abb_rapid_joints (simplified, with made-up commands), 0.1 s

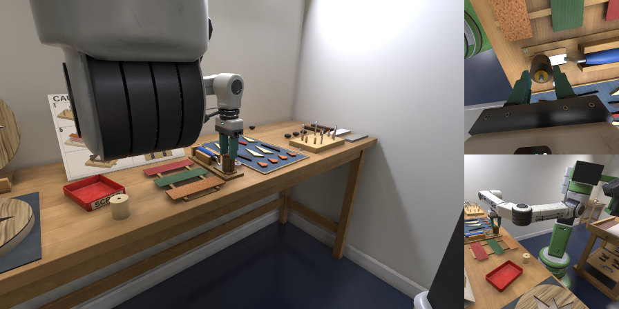R joints 41 83 86 82 -83 -93 5, 385 -532 84, 0 0 -100, 80 -60 0, 42. Torso joints 395. Base. Camera 176 213 367, 24 -91 -35, -97 -26 2
MoveAbsJ [40.8,83.2,85.9,82.0,-82.7,-93.1,4.7], v10, fine, tool0;
g_MoveTo 42.1;
Set_torso [395.4];
Set_base [0.0,0.0,0.0];

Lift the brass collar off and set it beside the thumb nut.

g_MoveTo 2.1;
Set_base [0.1,-0.1,0.0];
